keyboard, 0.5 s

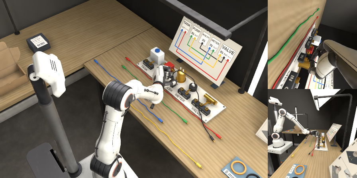R 195 1298 1228, 80 39 46, -49 -3 87, 0, tips 23 53 155, 26 78 157, 9 64 89, -14 61 79, -32 59 72. Base. Camera 1373, -2 75 66, 100 3 0

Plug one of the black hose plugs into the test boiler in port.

> f4 s1 thumb 2 12 -7 index 3 -10 -8
